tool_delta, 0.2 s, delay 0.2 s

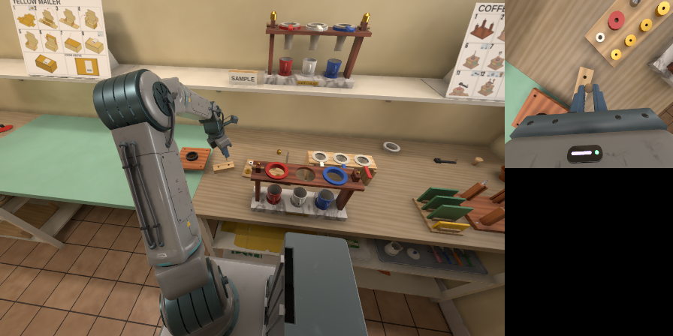R -119 557 631, 16 98 14, 59 2 -81, 14. Base. Head -83 46. Camera 1533, 0 72 70, 100 0 0

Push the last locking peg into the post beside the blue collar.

R470559448509470515486 E500500
